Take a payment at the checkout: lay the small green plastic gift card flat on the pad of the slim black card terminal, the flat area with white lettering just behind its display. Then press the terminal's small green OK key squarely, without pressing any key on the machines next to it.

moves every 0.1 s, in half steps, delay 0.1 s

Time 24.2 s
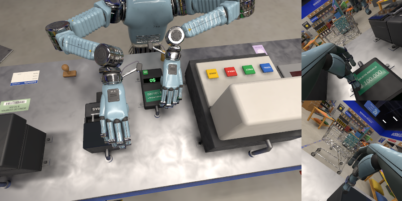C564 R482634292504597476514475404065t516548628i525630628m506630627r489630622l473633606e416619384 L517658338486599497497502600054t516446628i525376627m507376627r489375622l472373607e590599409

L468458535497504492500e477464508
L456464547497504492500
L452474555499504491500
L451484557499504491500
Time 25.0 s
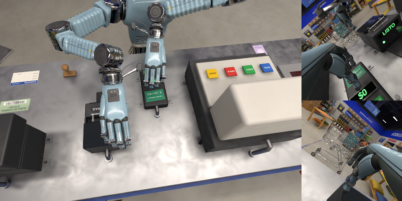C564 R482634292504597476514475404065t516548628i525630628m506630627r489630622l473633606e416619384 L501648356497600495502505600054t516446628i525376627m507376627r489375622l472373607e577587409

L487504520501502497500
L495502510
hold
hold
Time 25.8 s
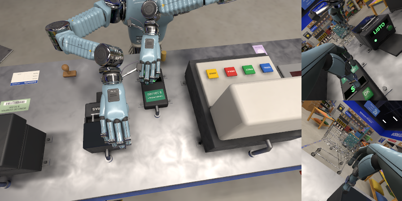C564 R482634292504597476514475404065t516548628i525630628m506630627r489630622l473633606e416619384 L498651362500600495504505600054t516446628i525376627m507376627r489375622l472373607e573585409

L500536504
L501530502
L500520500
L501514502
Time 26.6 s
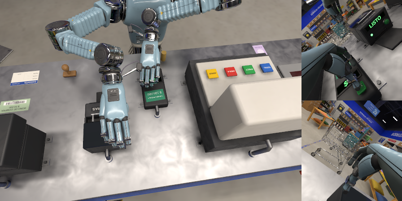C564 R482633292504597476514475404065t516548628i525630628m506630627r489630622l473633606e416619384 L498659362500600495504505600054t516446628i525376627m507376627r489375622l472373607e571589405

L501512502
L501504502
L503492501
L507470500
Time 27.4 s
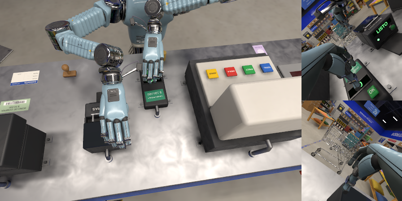C564 R482634292504597476514475404065t516548628i525630628m506630627r489630622l473633606e416619384 L502647362500600495504505600054t516446628i525376627m507376627r489375622l472373607e576585410

L548434493
L548442493
L544454495
L533468496
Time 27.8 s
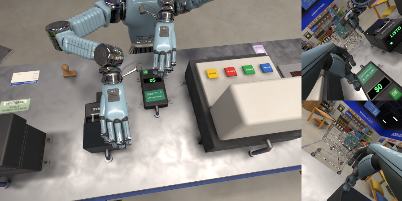C564 R482634292504597476514475404065t516548628i525630628m506630627r489630622l473633606e416619384 L512633360500600495504505600054t516446628i525376627m507376627r489375622l472373607e587584420

L519480497
L509492499
hold
hold
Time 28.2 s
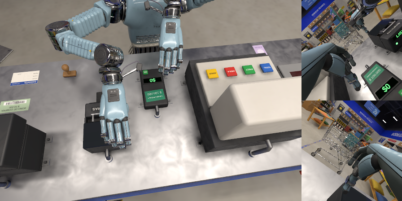C564 R482634292504597476514475404065t516548628i525630628m506630627r489630622l473633606e416619384 L516630360500600495504505600054t516446628i525376627m507376627r489375622l472373607e591585424

hold
hold
hold
hold
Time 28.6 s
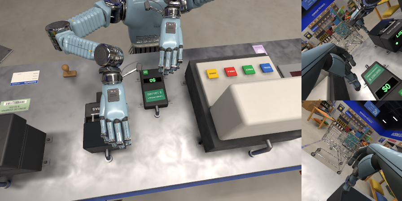C564 R482634292504597476514475404065t516548628i525630628m506630627r489630622l473633606e416619384 L516630360500600495504505600054t516446628i525376627m507376627r489375622l472373607e591585424

hold
hold
hold
hold
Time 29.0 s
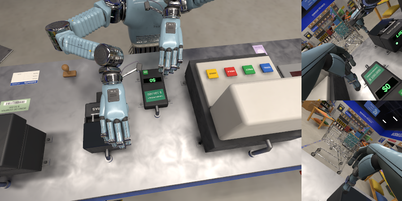C564 R482634292504597476514475404065t516548628i525630628m506630627r489630622l473633606e416619384 L516630360500600495504505600054t516446628i525376627m507376627r489375622l472373607e591585424

done
